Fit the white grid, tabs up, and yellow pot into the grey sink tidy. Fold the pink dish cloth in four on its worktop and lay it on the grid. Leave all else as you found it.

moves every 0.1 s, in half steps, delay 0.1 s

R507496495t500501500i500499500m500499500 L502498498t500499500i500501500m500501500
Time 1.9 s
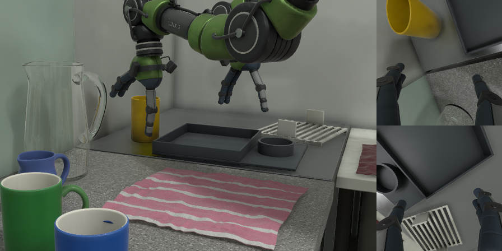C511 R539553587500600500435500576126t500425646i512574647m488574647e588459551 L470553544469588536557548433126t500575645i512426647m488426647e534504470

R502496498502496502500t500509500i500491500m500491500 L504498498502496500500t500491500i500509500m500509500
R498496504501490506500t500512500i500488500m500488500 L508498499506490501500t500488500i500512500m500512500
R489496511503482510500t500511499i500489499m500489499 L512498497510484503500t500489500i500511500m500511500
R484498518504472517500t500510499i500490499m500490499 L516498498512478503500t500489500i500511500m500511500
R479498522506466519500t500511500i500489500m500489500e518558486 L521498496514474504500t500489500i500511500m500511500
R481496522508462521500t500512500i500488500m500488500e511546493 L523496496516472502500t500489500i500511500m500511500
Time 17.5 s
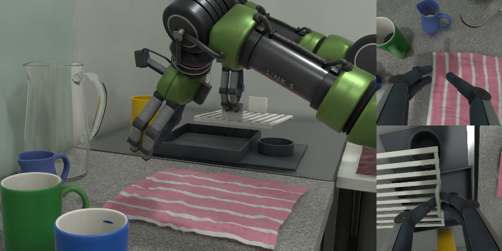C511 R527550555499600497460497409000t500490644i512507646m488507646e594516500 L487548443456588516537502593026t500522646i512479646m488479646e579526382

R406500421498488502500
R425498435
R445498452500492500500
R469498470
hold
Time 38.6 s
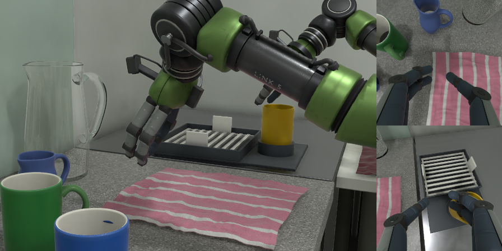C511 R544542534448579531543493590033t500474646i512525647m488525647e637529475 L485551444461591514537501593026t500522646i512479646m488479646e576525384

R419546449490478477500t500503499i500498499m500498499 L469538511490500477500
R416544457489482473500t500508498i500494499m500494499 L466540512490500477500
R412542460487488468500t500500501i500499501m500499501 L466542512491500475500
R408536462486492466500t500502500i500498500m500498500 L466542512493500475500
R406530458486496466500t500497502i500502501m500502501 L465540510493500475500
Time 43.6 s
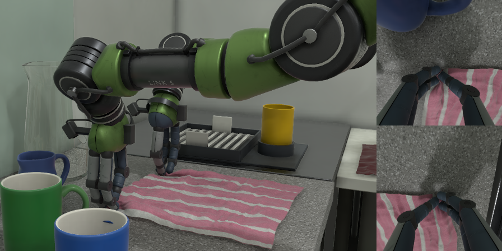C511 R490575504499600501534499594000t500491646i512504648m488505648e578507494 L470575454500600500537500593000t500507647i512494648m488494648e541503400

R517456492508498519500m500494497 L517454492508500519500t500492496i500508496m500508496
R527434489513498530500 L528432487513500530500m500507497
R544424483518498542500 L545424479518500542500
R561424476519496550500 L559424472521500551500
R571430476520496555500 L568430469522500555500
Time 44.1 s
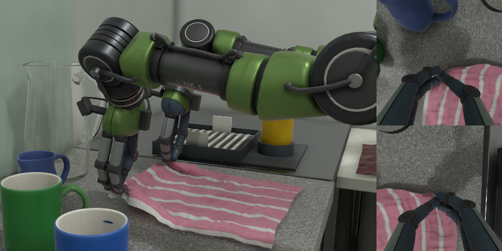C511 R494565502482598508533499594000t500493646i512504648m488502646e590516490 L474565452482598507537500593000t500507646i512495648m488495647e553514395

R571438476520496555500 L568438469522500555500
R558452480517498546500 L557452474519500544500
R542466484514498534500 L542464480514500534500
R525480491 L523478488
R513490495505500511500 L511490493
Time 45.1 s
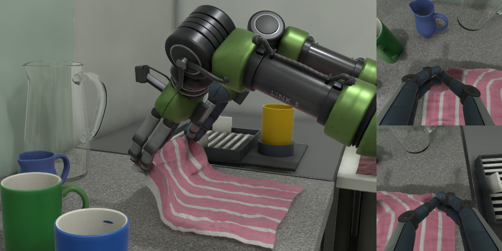C511 R505554498450585519531497595000t500493646i512504648m488502646e619528481 L485554447451585520537499593000t500507646i512495647m488495647e581527381

hold
R508496497503500506500 L511496495503500506500
R519494492506500517500 L519494492506502515500
R536490486511500529500 L538490486513502530500
R551486479516500542500 L555488480518504542500
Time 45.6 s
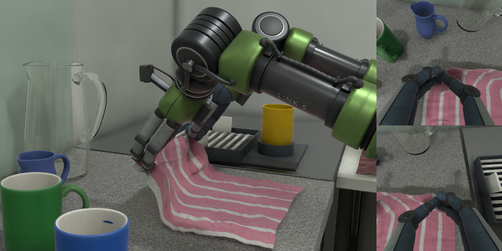C511 R506554498447582520531497595000t500493646i512504648m488502646e621528481 L486553446448582522538499593000t500507646i512495647m488495647e583527380

R561484475519502550500 L565486475521504551500
R565484473520502557500 L569486473524504555500
R567488475522502559500 L570488471524504555500
R565494475522500557500 L568494471524504555500
R563502477520500553500 L563502473523502551500
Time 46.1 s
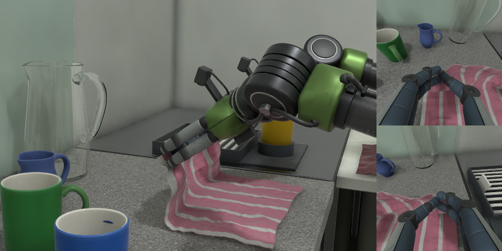C511 R517551493422556529533496594000t500493646i512504648m488502646e647528474 L498550442425556535541499591000t500507646i512495647m488495647e607529369

R559506478519500548500 L559508474521502549500
R556512482517502546500 L557514476519500544500
R556518482515502544500 L555518476518500542500
R556524482516500542500 L555524476518500540500
R554528482516500540500 L553526476518498540500
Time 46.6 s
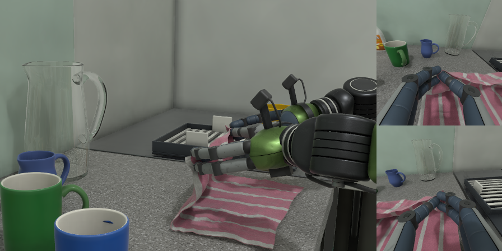C511 R528552488409524534534497594000t500493646i512504648m488502646e667523471 L509552438413525542543499590000t500507646i512495647m488495647e624525359

R554532482518500540500 L553530476520498540500
R552534482518502542500 L553534476520498542500
R550540483518502542500 L549540477520498542500
R548544487516502542500 L545544477518498542500
R539542490514502538500 L536542480516498536500
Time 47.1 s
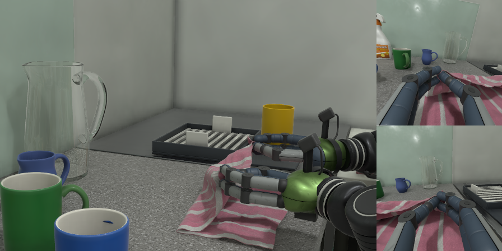C511 R538558484406495534534496594000t500493646i512504648m488502646e673521472 L520558434410495543543499590000t500507646i512495647m488495647e629523355

R531538493511502531500 L528536483513498530500
R521526496508502521500 L517524488508498519500
L509512493505498511500
hold
hold
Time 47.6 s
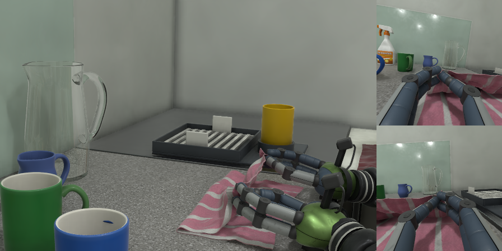C511 R543564483409478534536496593000t500493646i512504648m488502646e668523473 L524564431411478541542499591000t500507646i512495647m488495647e625524356

L502500500
hold
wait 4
L498500500
hold
hold
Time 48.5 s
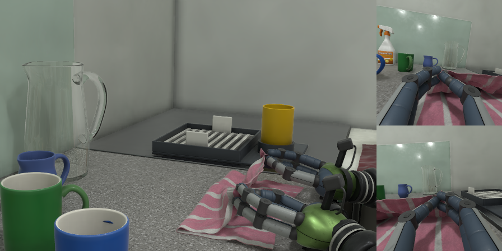C511 R543564483409478534536496593000t500493646i512504648m488502646e668523473 L525564431411478541542499591000t500507646i512495647m488495647e625524357

hold
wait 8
R510506497498500496500 L510508497498496498500
R521514492499500492500 L521516494497492494500
R534522488497500488500t500501498i500500498m500503499 L535524490495490489500t500498498i500501498m500501498
R542526484497498488500t500491499i500511499m500513500 L544528485495490487500t500509499i500490499m500490499
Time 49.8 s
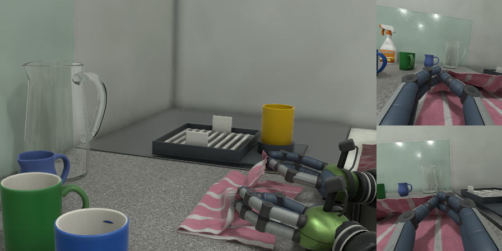C511 R545565482408480534536496593000t500493646i512504647m488502646e669523473 L526565431410480539540499592000t500507646i512495647m488495647e625524355

R546526481495496487500t500484500i500518500m500520501 L551528479495496487500t500516500i500483500m500483500
R549522479497494490500t500485500i500517500m500518501 L553522478495502489500t500516500i500483500m500483500
R551516479495494489500 L553512478493504487500t500510500i500489500m500489500
R548504481494496485500t500496500 L551496479494504483500t500504500
R540478484490500477500 L540470488493500473500m500499500
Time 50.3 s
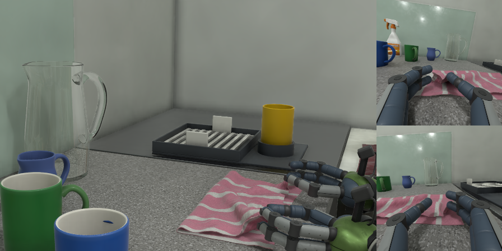C511 R554570479406488532533495594028t500477645i512522646m488522647e676520475 L536570427408489538538500592029t500524645i512478646m488478647e629521347

R530454487487504470500 L526450499496498463500
R521446492475500471500 L509450525513506457500
R513454495465494472500 L495466550531516455500
R508470497461488472500 L484484577543528456500
R505486492461484468500 L478494594545536455500
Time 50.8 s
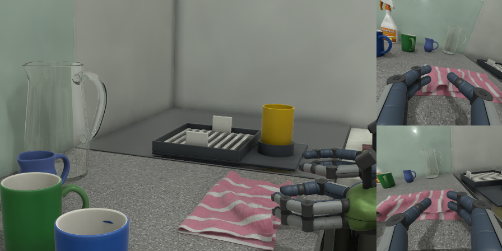C511 R559563477405510531531504595030t500476645i512523646m488523647e689512479 L539563430410509542540483590030t500524645i512477646m488477646e633516336

R503498490464482460500 L476498606539546454500
R501502488469480454500 L473498616532552451500
R499504492475480449500 L473498622521558452500
R498504498480482445500 L470500624509562451500
R493504505482484444500 L471500622497562451500
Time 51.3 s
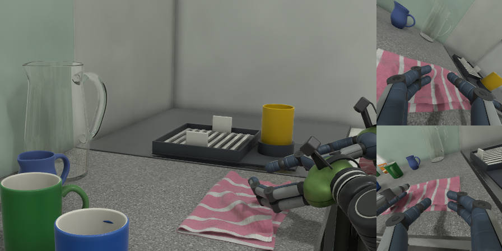C511 R559562474409540514522517596030t500476645i512523646m488523647e690510461 L535562453433520571555449566030t500524645i512477646m488477646e625523351

R493502511484488442500 L469500619485562454500
R490502517486490442500 L471500616475560455500
R487502523488494440500 L472500610464556458500
R485502529488496440500 L473498604456552459500
R482500532490500441500 L473498598448546462500
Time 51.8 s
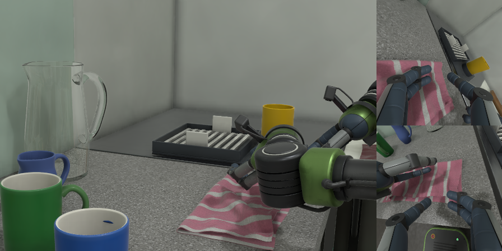C511 R557563476431572501521519596030t500476645i512523646m488523647e680516457 L530563477476545586561438549030t500524645i512477646m488477646e603529369

R482498534490502443500 L474494592441540465500
R482496532492504443500 L477492586435534469500
R485496529492506443500 L482494576431524470500
R485498525494508443500 L485496567426516474500
R489496523494510443500 L488496555426508478500
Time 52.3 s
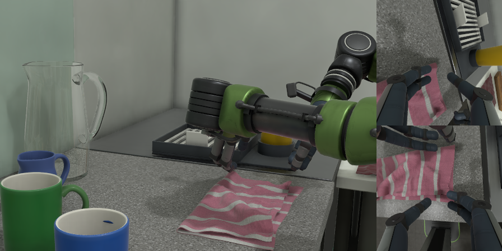C511 R554563482463593497529515594030t500476645i512523646m488523647e661525465 L525564494509578562560446559030t500524645i512477646m488477646e577524391

R492496519496510443500 L491492545424500482500
R495494513497508453500 L494492534423494486500
R495494510498506464500 L497492524423488488500
L501496512424484492500
R500496500 L504496500426480496500
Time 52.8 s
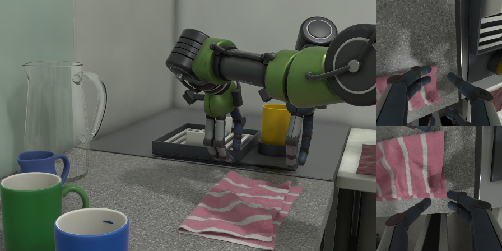C511 R553563486495600496538506592030t500476645i512523646m488523647e642529474 L524564501520597516554475580030t500524645i512477646m488477646e562512412

R502498498500500496500 L507494493428478500500
L508492485431478503500
L508490485445480504500
L505492487459484504500
hold
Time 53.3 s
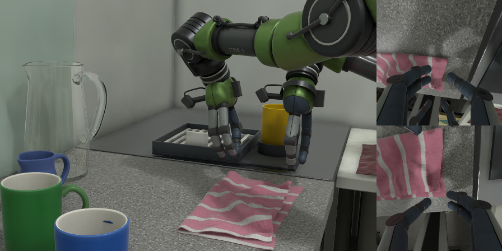C511 R553563486498600495539505592030t500476645i512523646m488523647e640529475 L525563499522594474542515590030t500524645i512477646m488477646e557498428

hold
hold
hold
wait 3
L502498496
L503498494
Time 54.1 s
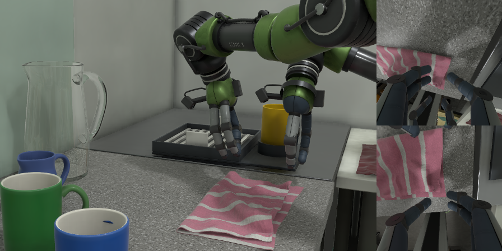C511 R553563486498600495538505592030t500476645i512523646m488523647e640529475 L525563498522592468539521590030t500524645i512477646m488477646e557495431

hold
hold
hold
R496512498 L502510496
R492528497 L504526496502500502500
R488546497 L506544497506500503500
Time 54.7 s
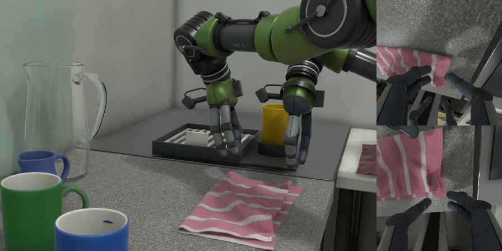C511 R553563486498600495538505592030t500476645i512523646m488523647e640529475 L525563498522592469539521590030t500524645i512477646m488477646e557495430

R488556497 L506554497510500505500
R490554497 L504554496513500507500
R494546497t500504500i500496500m500496500 L505546494513500509500t500496500i500504500m500504500
R496530496t500505500i500495500m500495500 L501530492t500495500i500505500m500505500
R499516492t500505500m500495500 L501516490506500505500t500495500m500505500
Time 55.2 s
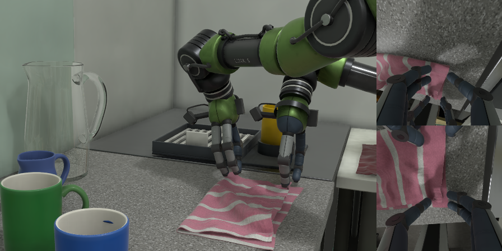C511 R551573486498600495539505592028t500477645i512522646m488523647e640529475 L526573498518595474538518591029t500523645i512477646m488478647e559499428

R499504490t500505500i500495500m500495500 L497504490t500495500i500505500m500505500
R499502490t500505500i500495500m500495500 L497502488t500496500i500505500m500505500
R497502488t500505500m500495500 L495502487t500496500i500505500m500505500
R497502488t500505500i500495500m500496500 L498502486t500496500i500505500m500505500
R497500488t500505500i500496500m500496500 L498502486t500496500i500505500m500505500
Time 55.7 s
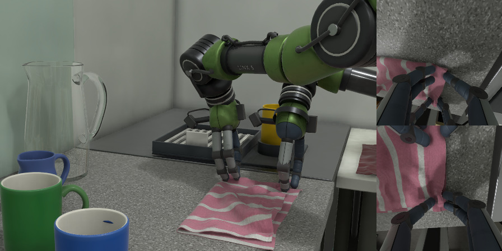C511 R551575485498600496539505592013t500485645i512515646m488514646e640529475 L525574497516596476538516591014t500516645i512485647m488486647e560501426

R497500488t500505500i500496500m500496500 L498500486t500496500i500505500m500505500
R497500488t500505500i500496500m500496500 L498500486t500496501i500505500m500505500
R497500488t500505500i500496500m500496500 L498500486t500496501i500505500m500505500
R497500490t500504500i500496500m500496500 L497500488t500496500i500505500m500505500
R497500490t500504500i500496500m500496500 L497500488t500494500i500506500m500505500
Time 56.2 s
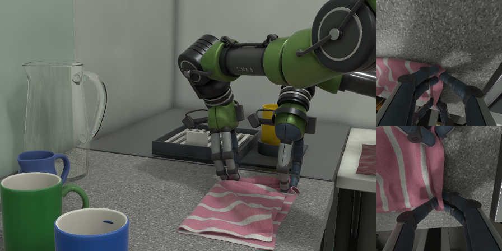C511 R550575483498600496538505592000t500493645i512509646m488509646e640529475 L524575495517596476538516591001t500510646i512491647m488493647e560503424

Rt500505500i500495500m500495500 Lt500494500i500505500m500506500
R499500494t500501500i500494500m500494500 L499498492t500498499i500506499
R501490494i500493499m500493499 L501490492504500500500t500494497i500505498m500505498
R499476492504500502500t500505498i500496498m500496498 L499476490508500501500t500490496i500507497m500508497
R498454486508500505500t500510496i500494497m500494497 L498454484514500502500m500507497
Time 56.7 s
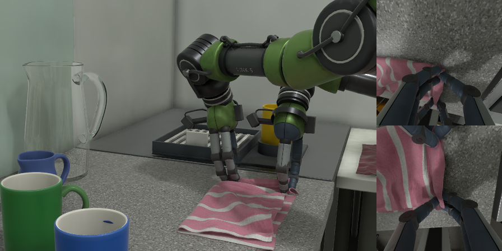C511 R549574482498600496539505592000t500492647i512506648m488506648e639529475 L524574493516596477538516591000t500509647i512495648m488496648e560504423

R496434477511500507500t500511496 L494436477522500504500
R492426463513500509500 L492428463530498505500
R487428450517500512500 L487428450536498506500
R484434442519498514500 L484432440540496506500
R482440440519498514500 L483438436540496506500
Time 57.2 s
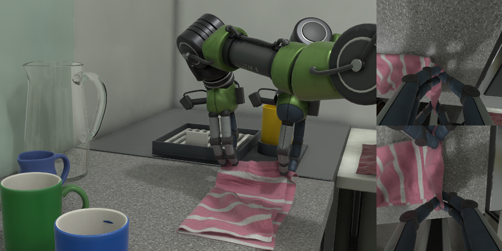C511 R548563477493600503538500592000t500494647i512507648m488507648e640529476 L522563489514599492537503593000t500508647i512495648m488496648e565513412

R484450446517498514500 L484450442534496506500
R487460456513500511500 L487462454528498503500
R493476473 L493476471
hold
hold
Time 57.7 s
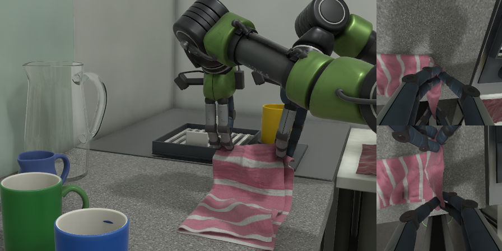C511 R544554468485598513538493592000t500494647i512507648m488507648e640529477 L519554480511598514535483592000t500508647i512495648m488496648e570520399

hold
R502498498
hold
hold
hold
R496498483506498499500 L496498485506500499500
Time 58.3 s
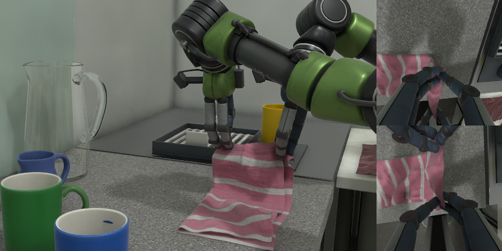C511 R544554467484598514538493592000t500494647i512507648m488507648e640529477 L519553479511598515535482592000t500508647i512495648m488496648e570520398

R490496467510498497500 L490496467510498497500
R479494437519498494500 L479494437519498496500
R471492412525498493500 L469492412527498493500
R465498394529500491500 L463500395531500489500
R464506387527500489500 L462508389532500487500
